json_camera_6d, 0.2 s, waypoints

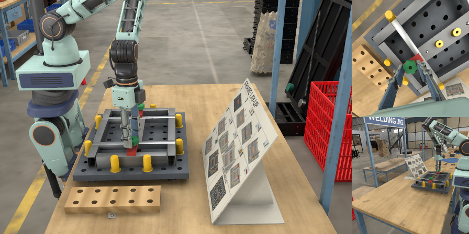R -140 66 1251, 3 91 42, 36 -40 84, 42. Base. Camera 1523, -2 -91 -42
{"arm": {"position": [-0.140, 0.066, 1.251], "rotation": [-0.933, -0.129, 0.337, 0.360, -0.400, 0.843], "gripper": 0.042}, "base": [0.000, 0.000, 0.000]}

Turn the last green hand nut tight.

{"arm": {"position": [-0.140, 0.068, 1.251], "rotation": [-0.787, -0.250, 0.564, 0.617, -0.339, 0.710], "gripper": 0.033}, "base": [0.000, 0.000, 0.000]}
